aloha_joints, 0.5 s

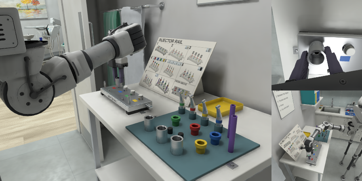R joints -3 104 -99 70 -74 87 63, 738 379 68, 0 0 -100, 13 -99 0, 34. Torso joints 610. Base. Camera 155 -544 370, 57 76 -32, 79 -61 -5
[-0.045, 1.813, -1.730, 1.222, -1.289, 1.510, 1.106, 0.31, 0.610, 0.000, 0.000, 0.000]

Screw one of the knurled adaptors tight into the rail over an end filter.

[-0.054, 1.863, -1.807, 1.221, -1.212, 1.460, 2.147, 0.23, 0.610, 0.000, 0.000, 0.000]
